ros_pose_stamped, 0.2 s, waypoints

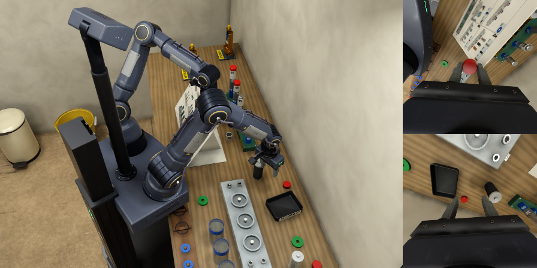R 451 -349 175, 13 1 -99, -9 100 -1, 56. L 358 -60 299, 0 0 -100, 100 8 0, 34. Base. Camera -315 -980 1416, 39 56 -73, 81 -58 -2
right_pose: {position: {x: 0.4514, y: -0.3488, z: 0.1751}, orientation: {x: -0.045, y: 0.997, z: 0.000, w: 0.064}}
right_gripper: {position: 0.0557}
left_pose: {position: {x: 0.3583, y: -0.0602, z: 0.2986}, orientation: {x: 0.678, y: 0.735, z: 0.001, w: 0.001}}
left_gripper: {position: 0.0340}
base: {forward: 0.0000, left: 0.0000, turn_left: 0.000}

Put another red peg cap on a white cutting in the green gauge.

right_pose: {position: {x: 0.4875, y: -0.3581, z: 0.1353}, orientation: {x: -0.089, y: 0.993, z: 0.006, w: 0.081}}
left_pose: {position: {x: 0.4058, y: -0.0421, z: 0.3058}, orientation: {x: 0.616, y: 0.788, z: 0.001, w: 0.000}}
left_gripper: {position: 0.0004}
base: {forward: 0.0001, left: 0.0002, turn_left: 0.000}
